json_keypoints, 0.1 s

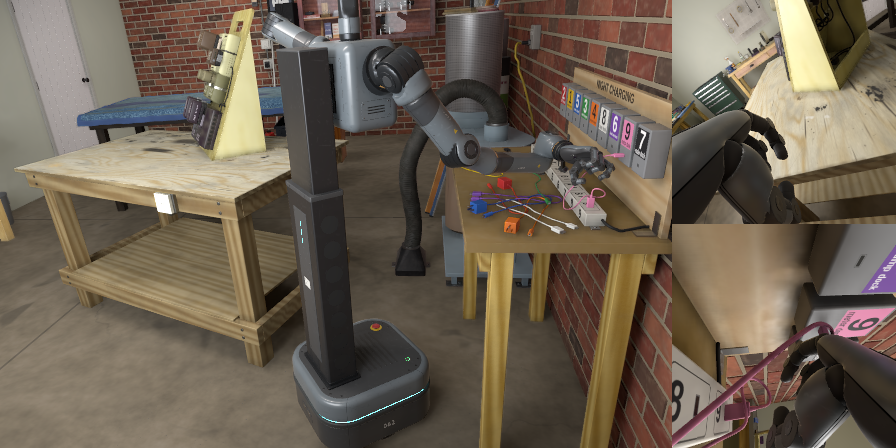R 525 -492 968, -58 -65 -49, 45 -76 47, 16, tips 17 24 107, 26 69 109, 6 44 75, -13 40 67. L 182 523 1061, -5 17 -98, 81 -56 -14, 14, tips 17 -25 108, 26 -67 109, 6 -44 75, -13 -40 66. Base. Camera -643 -1356 1438, 37 84 -39, 90 -43 -8
{"right": {"points": [595.2, -413.7, 1026.4, 517.2, -478.1, 959.4, 533.6, -505.4, 976.3], "thumb": [17.2, 23.8, 107.3], "index": [26.0, 69.0, 108.7], "middle": [5.6, 43.7, 74.9], "ring": [-13.1, 40.2, 66.9]}, "left": {"points": [188.3, 502.6, 1179.1, 195.5, 513.8, 1058.6, 168.2, 532.7, 1063.4], "thumb": [17.3, -25.4, 107.7], "index": [25.8, -67.4, 109.3], "middle": [5.6, -43.7, 74.6], "ring": [-13.1, -40.3, 66.4]}, "base": [0.0, 0.0, 0.000]}

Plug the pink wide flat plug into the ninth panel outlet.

{"right": {"points": [592.6, -411.9, 1028.2, 514.6, -476.4, 961.4, 531.0, -503.7, 978.2], "thumb": [17.2, 23.9, 107.3], "index": [25.7, 69.4, 108.7], "middle": [5.6, 44.1, 74.6], "ring": [-13.1, 40.2, 67.0]}, "left": {"points": [188.4, 502.6, 1179.0, 195.5, 513.8, 1058.6, 168.3, 532.7, 1063.4], "thumb": [17.2, -25.6, 107.7], "index": [25.8, -67.5, 109.3], "middle": [5.6, -44.4, 74.5], "ring": [-13.3, -40.2, 66.5]}}
